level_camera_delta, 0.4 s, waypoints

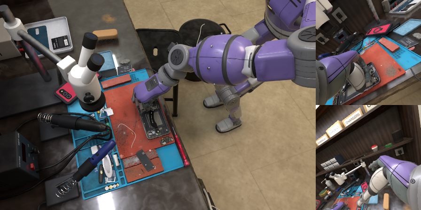R -103 348 762, 7 47 -88, -98 -13 -15, 96, tips 15 -12 123, 21 106 124, 4 106 125, -13 107 122. L -26 666 403, -1 100 0, 95 1 32, 0, tips 18 -39 105, 19 -54 106, 6 -44 74, -10 -40 66. Camera 676, 1 86 51, 100 -1 0

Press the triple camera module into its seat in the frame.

R499501500500500500500 L500510499500500499502t500505504i498493505m500500501r500500500
